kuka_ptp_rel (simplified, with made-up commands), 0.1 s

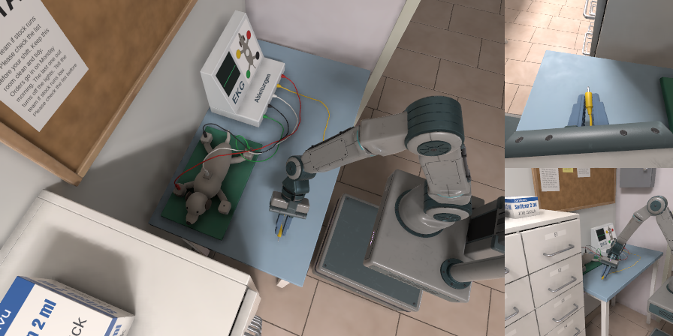R joints -11 25 3 122 65 46 36, 460 247 47, -3 68 -74, 97 20 15, 11. Torso joints 445. Base. Camera 431 457 1022, 18 -35 -92, -92 -40 -3

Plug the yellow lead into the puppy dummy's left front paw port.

PTP_REL {A1 -1.03, A2 -0.13, A3 -0.67, A4 -2.33, A5 -4.05, A6 -0.46, A7 -0.04}
GRIP(0.0)
